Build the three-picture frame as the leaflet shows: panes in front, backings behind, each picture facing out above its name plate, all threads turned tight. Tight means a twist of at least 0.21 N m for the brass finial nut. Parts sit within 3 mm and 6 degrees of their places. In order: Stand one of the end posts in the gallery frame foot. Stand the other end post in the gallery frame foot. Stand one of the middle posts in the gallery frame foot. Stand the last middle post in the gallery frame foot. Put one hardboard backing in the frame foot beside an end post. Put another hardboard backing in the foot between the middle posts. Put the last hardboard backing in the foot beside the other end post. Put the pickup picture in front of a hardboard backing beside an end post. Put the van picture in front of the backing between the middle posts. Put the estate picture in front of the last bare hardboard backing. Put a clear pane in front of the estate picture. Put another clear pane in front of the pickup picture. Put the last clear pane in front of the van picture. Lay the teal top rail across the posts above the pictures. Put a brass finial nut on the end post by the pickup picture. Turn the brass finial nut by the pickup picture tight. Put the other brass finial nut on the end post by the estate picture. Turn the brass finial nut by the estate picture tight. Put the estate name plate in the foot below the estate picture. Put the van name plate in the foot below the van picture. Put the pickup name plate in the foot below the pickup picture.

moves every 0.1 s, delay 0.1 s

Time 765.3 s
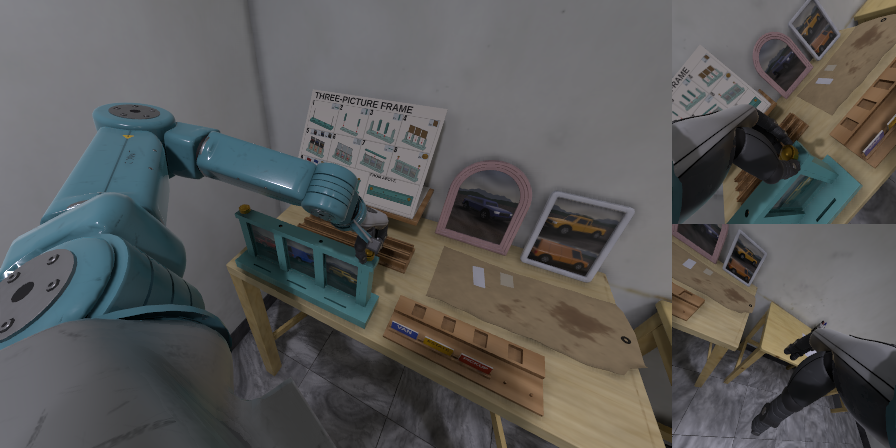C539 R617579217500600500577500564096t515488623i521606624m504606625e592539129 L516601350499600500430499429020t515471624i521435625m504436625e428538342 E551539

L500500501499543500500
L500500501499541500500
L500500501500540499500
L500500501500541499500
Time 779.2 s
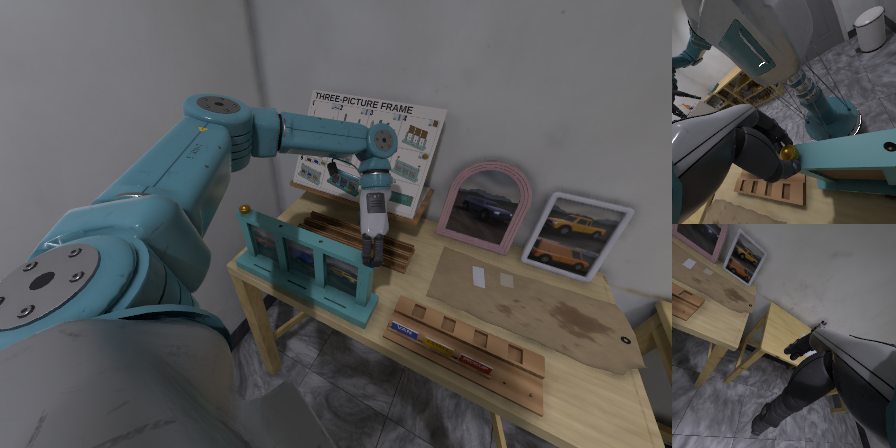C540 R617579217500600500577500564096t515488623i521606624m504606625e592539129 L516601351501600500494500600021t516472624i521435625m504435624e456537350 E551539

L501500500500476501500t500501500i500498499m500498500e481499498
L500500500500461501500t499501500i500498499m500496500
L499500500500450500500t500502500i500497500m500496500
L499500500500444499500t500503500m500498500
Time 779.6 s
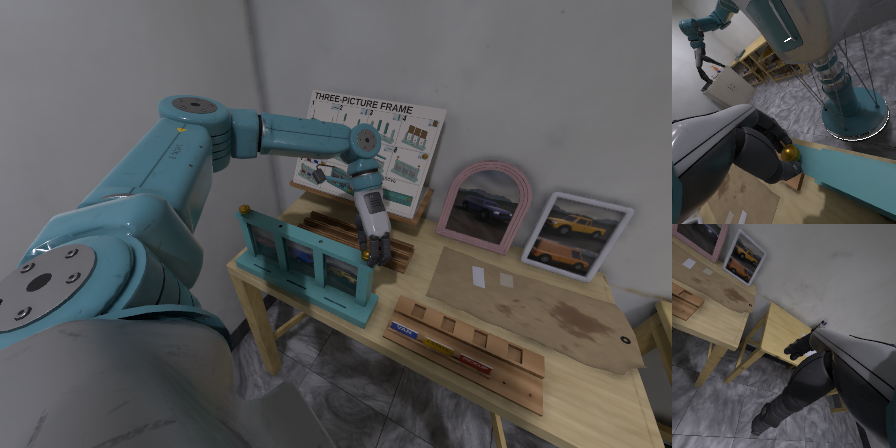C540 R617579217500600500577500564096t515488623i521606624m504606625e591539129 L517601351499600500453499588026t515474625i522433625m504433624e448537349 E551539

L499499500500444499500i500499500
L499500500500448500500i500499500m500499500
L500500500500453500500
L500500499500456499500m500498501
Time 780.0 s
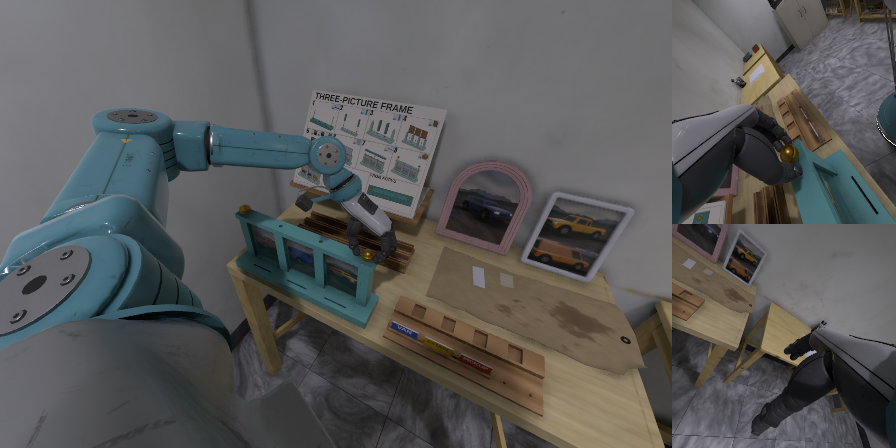C539 R617579217500600500577500564096t515488623i521606624m504606625e592539129 L516602351499600500405499531030t516477625i522431625m504431624e429539343 E551539

L500499499500458499500
L500499500500459499500
L501500500500458500500
L501500500500457500500
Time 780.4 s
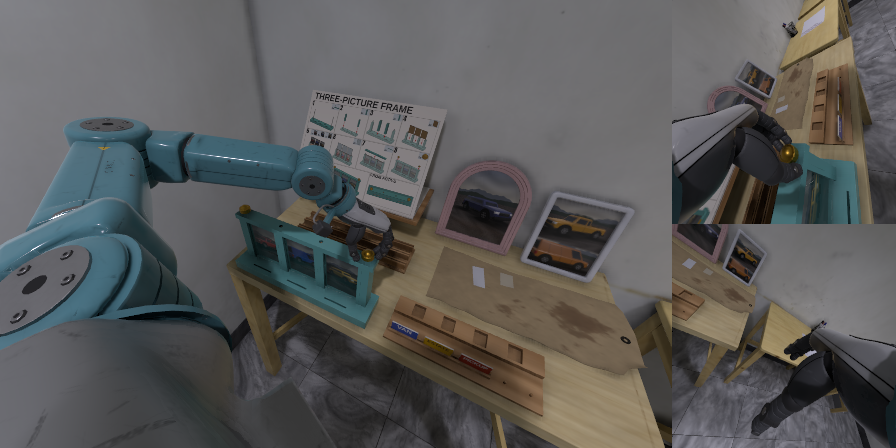C539 R617579217500600500577500564096t515488623i521606624m504606625e592539129 L516601350499600500404499472031t516477625i522430625m504430625e422541339 E551539

L501499501500455499500i499499500
L500499501501450499500e530493515
L501500501501446500500
L501500501501443500500e558490520
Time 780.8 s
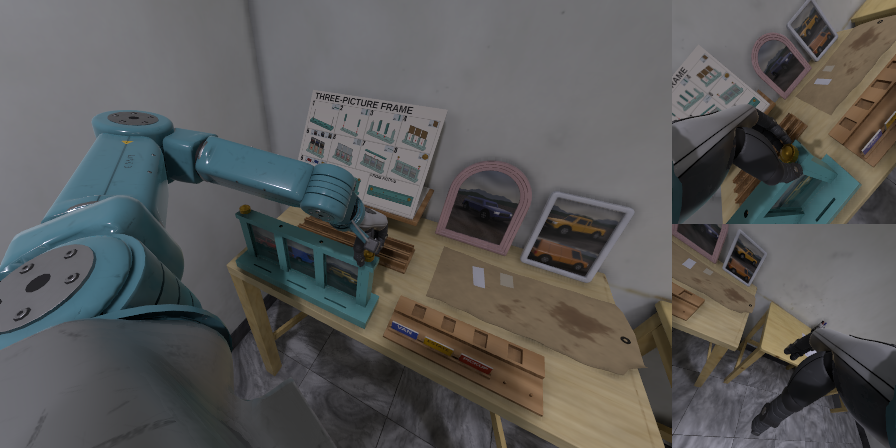C539 R617579217500600500577500564096t515488623i521606624m504606625e592539129 L516601350500600500443500418032t516477625i521430625m504429625e429540343 E551539

L501501500500442500500e562488517
L500500501500443501500
L500499501500444501500e557495505
L500500499500449501500
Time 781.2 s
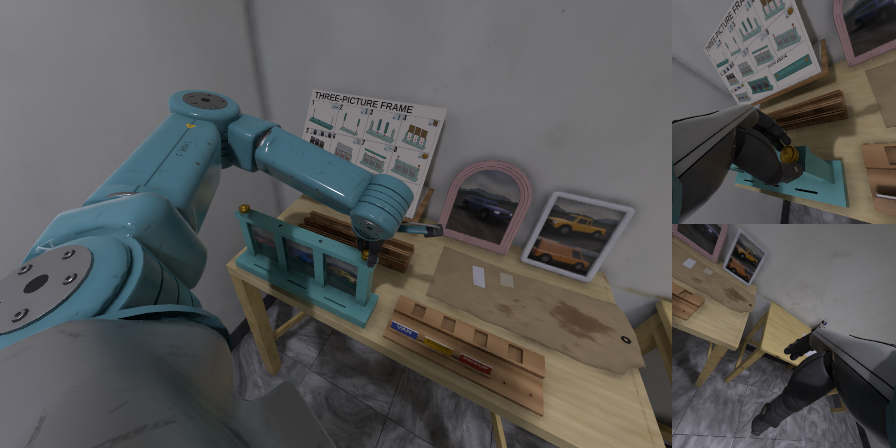C540 R617579217500600500577500564096t515488623i521606624m504606625e592539129 L516601351501600500521500402032t516477625i521430625m504429625e452536350 E551539

L499500499500458502500e536494499
L499500499499475501500
hold
L500500500
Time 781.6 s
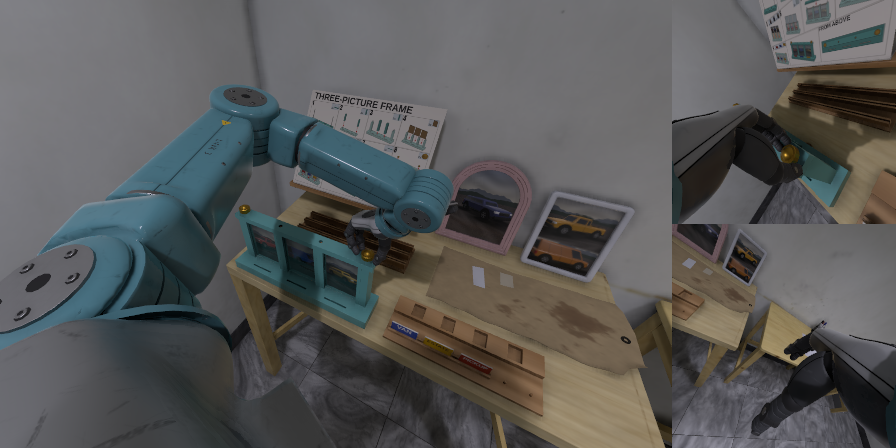C540 R617579217500600500577500564096t515488623i521606624m504606625e591539129 L516601350501600500565500424032t516477625i521429625m504429625e466534350 E551539

L500500500500500501500
hold
hold
L500501501500501500500t500494500i500504500m500505500
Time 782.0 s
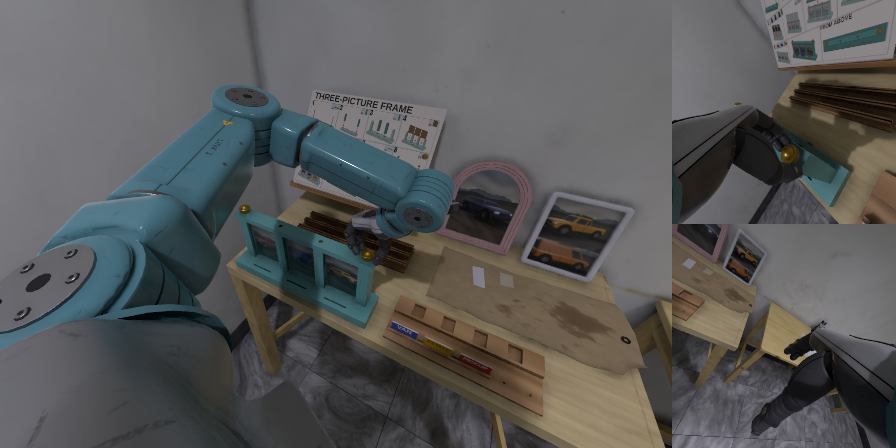C539 R617579217500600500577500564096t515488623i521606624m504606625e592539129 L516601350500600500565500424032t516477625i521429625m504429625e467534350 E551539

hold
L499500500500502500500t500494500i500504500m500505500
L500500500500506500500t500499500i500504500m500504500
L500500500500516500500t500498499i501500500m500501500
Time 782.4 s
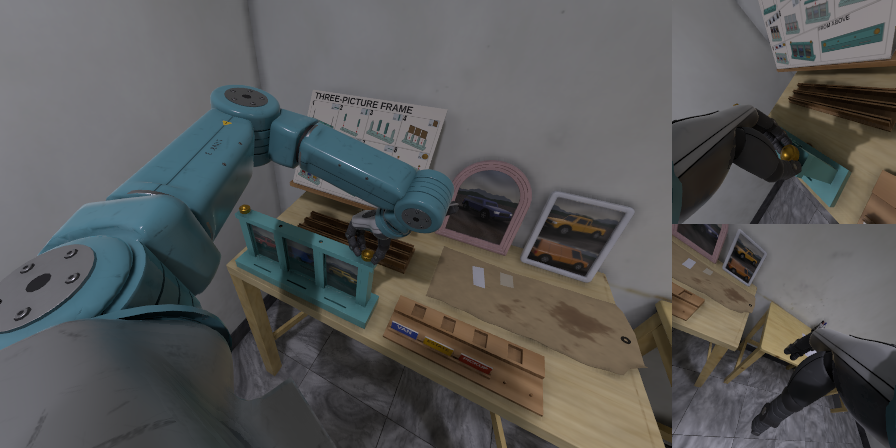C539 R617579217500600500577500564096t515488623i521606624m504606625e592539129 L516601351500600500563500422023t516472625i521433625m504435625e466534350 E551539

L499500500500528500500t500494498i500502499m500501499e482495500
L499500500500541500500t500490497i500504499m500502499
L500500500500551499500t499489498i500505499
L499499501500555499500t499489497i500505499
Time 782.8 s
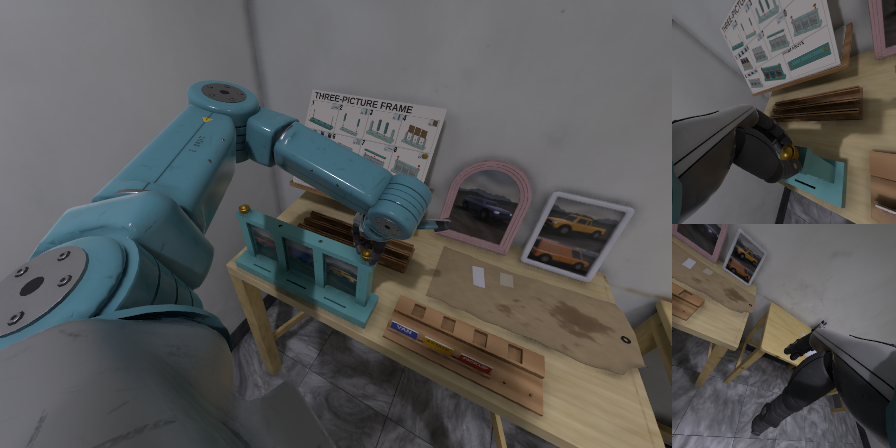C539 R617579217500600500577500564096t515488623i521606624m504606625e591539129 L516601351500600500522500402021t517471624i521434625m504436625e459533350 E551539

L499499501500556500500m500503499e439506489
L500500501500556500500
L500500501500556499500
L499499501500552499500
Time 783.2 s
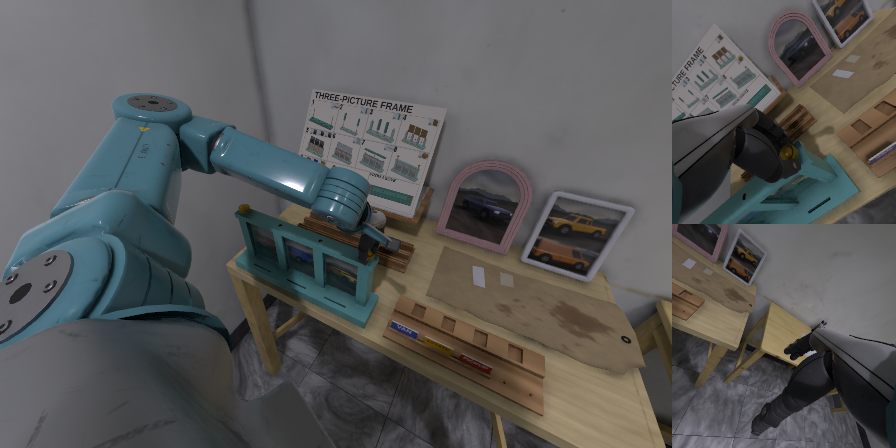C539 R617578217500600500577500564096t515488623i521606624m504606625e591539129 L516601350499600499445499416020t516471624i521434625m504436625e435535346 E551539

L500499501500548499500
L500500501500545499500
L500499501499542499500
L500499501499540499500
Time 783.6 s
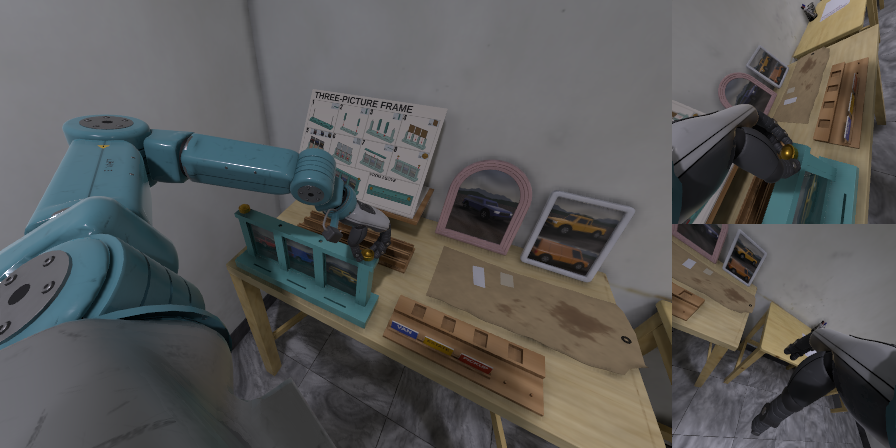C539 R617578217500600500577500564096t515488623i521606624m504606625e592539129 L516601350499600500405499470020t516470624i521434625m504436625e422540339 E551539

L501500501500540500500
L501499501500541500500
L501499501500543500500
L501499501500548499500
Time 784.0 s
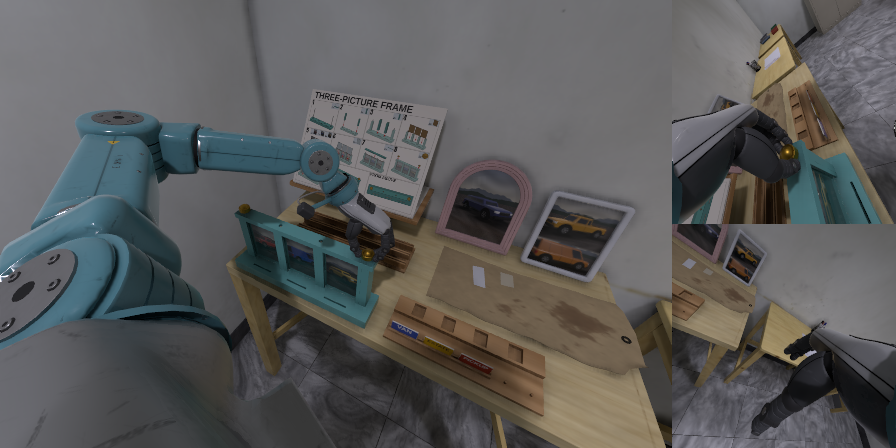C539 R617578217500600500577500564096t515488623i521606624m504606625e592539129 L516601350499600500404499527020t516470624i521434625m504436625e425539341 E551539

L501499500500553499500e541491516
L501499500500556500500
L501499500500556501500t498491498i499506499m501503499
L501499499500550501500
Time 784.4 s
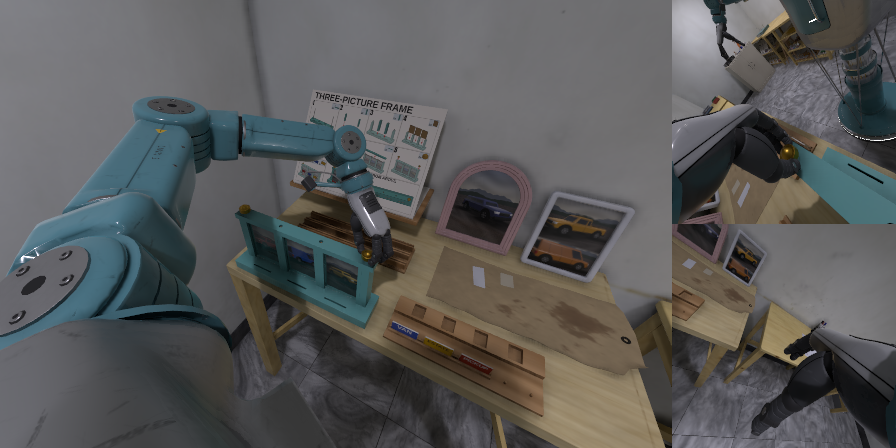C540 R617579217500600500577500564096t515488623i521606624m504606625e592539129 L516601351501600500449500586020t516470624i521434625m504436625e441537347 E551539

L501499499500541500500e538497505
L501499499501525500500
L501499500501510501500
hold
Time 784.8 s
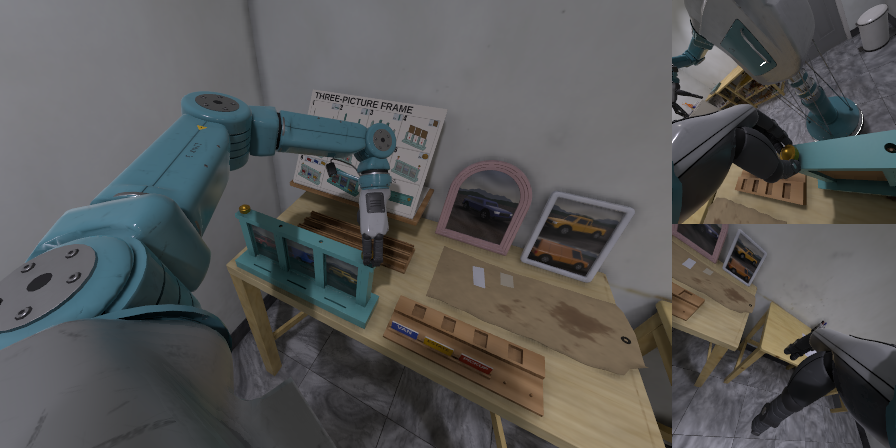C540 R617579217500600500577500564096t515488623i521606624m504606625e592539129 L516601351501600500494500600021t516471624i521435625m504436625e455536350 E551539

hold
Lt499492498i500504499m500502499
L501500499501496501500t500497500i500501500m500501500
L501500499500487500500t500501500i500499500m500499500
L500499500500476500500t500501500i500498500m500498500
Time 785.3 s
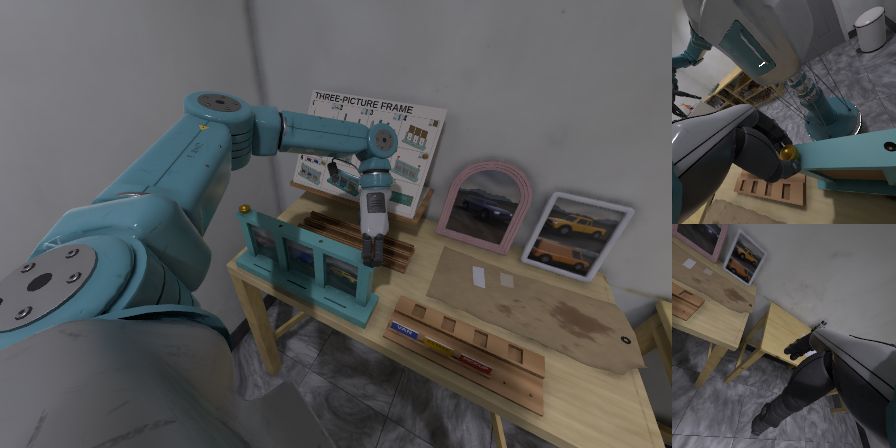C540 R617579217500600500577500564096t515488623i521606624m504606625e592539129 L516601351500600500493500600021t516472625i521435625m504436625e456536350 E551539

L499500500500461501500t500501500i500498500m500497500
L499500500501449501500t500502500i500498500m500497500e454501491
L499500500500444500500t500504500i500496500m500496500
L499500500500444499500i500497500
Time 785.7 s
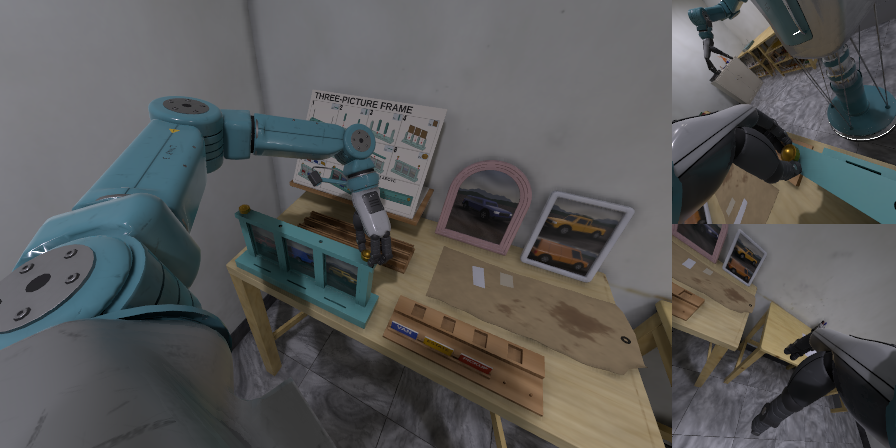C540 R617579217500600500577500564096t515488623i521606624m504606625e592539128 L516601351499600500444499583026t516474625i521432626m504433625e442537348 E551539

L499500500500448499500
L500500500500453500500m500499500
L500500499500457500500t500500499m500499500
L500500499500458499500
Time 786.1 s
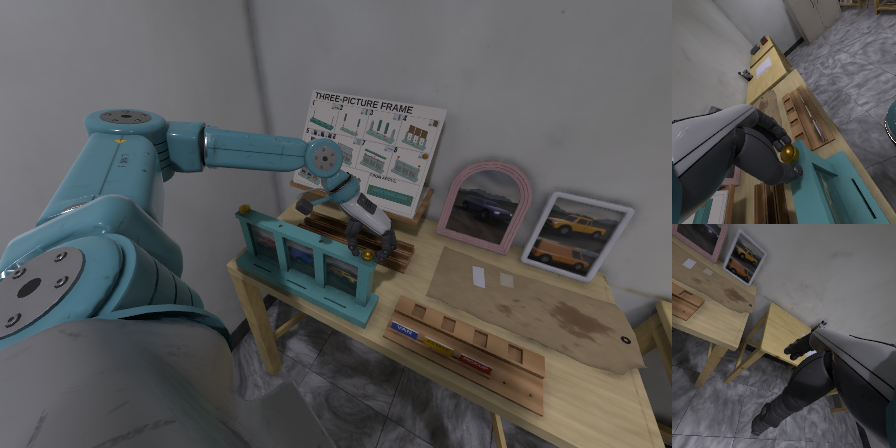C539 R617579217500600500577500564096t515488623i521606624m504606625e592539129 L516601351499600500403499523032t515477625i521429626m504430625e426539342 E551539

L500500499500459499500
L500500500500458500500
L501500501500457500500
L501499501500455499500
